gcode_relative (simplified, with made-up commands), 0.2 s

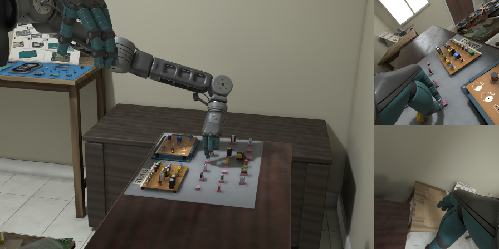R 632 -71 507, 0 0 -100, 100 0 0, 96, tips 15 -12 123, 21 106 124, 4 106 125, -13 107 122. L 375 646 29, -1 0 -100, -46 89 0, 0, tips 15 -36 124, 17 -54 126, 6 -44 72, -10 -40 63. Base. Camera 1262 -611 682, -58 74 -34, 78 62 2

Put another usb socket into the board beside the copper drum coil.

T2 G91 G1 X-6.6 Y-2.6 Z18.2 A-0.4 B0.0 C3.8 S0.0
T2 M100 (thumb) 0.2 -1.3 -0.4
T2 M100 (middle) 0.0 -0.1 -2.7
T2 M100 (ring) 0.0 -0.1 -2.6
